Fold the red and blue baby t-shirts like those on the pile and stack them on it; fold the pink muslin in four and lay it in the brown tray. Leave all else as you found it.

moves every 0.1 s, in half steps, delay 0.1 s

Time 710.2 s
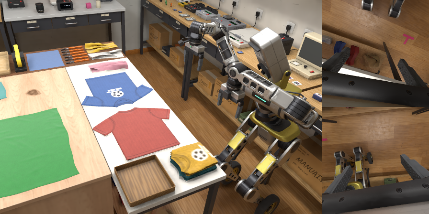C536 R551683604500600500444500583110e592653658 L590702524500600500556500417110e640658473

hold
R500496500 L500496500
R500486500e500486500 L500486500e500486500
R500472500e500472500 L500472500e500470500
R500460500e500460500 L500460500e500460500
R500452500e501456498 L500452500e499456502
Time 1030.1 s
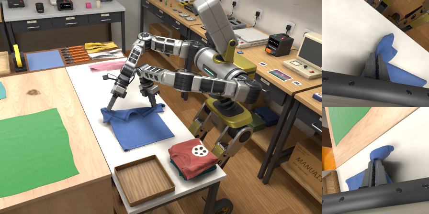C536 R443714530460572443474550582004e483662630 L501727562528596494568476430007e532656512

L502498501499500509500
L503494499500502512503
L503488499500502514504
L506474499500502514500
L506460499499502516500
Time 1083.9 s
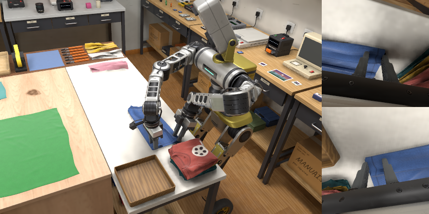C536 R502729487509599505454500589031e507669555 L529728500468594484546501411029e572640452

R499500502500500500496
hold
R498498499500500500503
hold
hold
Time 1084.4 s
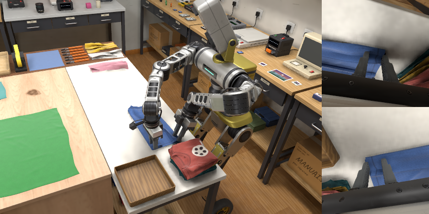C536 R502729487509599505454500589030e507669555 L529728500468594484546501411029e572640452

hold
R502504501 L500504500
R502510501 L500506500
R500512500
R500510500 L500504500
R500510500
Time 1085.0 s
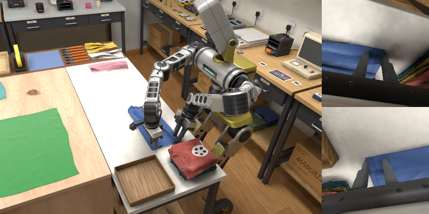C536 R502730487509599505454500589030e507669555 L529729500468593484546501411029e572641452

L498502499
L498502499
L498504499
L498504499
R500508500
L498504499
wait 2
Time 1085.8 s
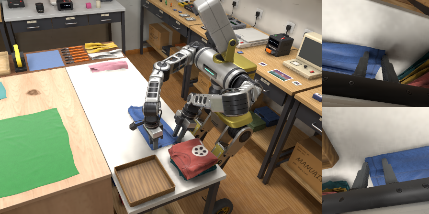C536 R502730487509599505454500589030e507669555 L529729500468594484546501411029e572641452

hold
R500508500501500498497 L498504499500500500497
R499510502 L497506501500500500508
R498510503500500500497 L496504502500500500497
R497508505 L496504502
R497508505501500498497 L496506502502500501497
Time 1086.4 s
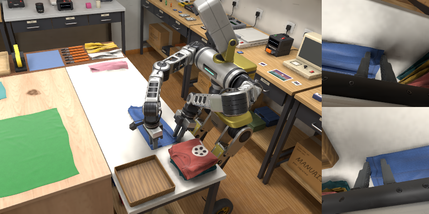C536 R502730487509599504454501589024e507669556 L529729501468593484546500411023e571641453

R497510505 L496506502
R498508506502500501496 L496504502500500500497
L495506504
R497508505501500498497 L496506502501500498497
R497510505501502498500 L498506503
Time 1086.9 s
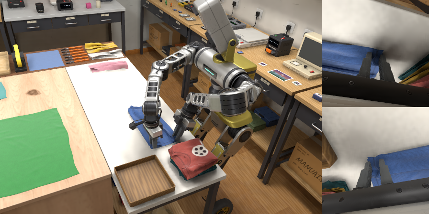C536 R502730488509599504453501588015e506669557 L528729501468593484546500411015e570641453

R497510505503502499497 L498506503500500500497
R496508507 L498506503
R496508507500500500494 L498506503503500499494
R496510507500500500494 L497506505503500499494
R497508505501500498495
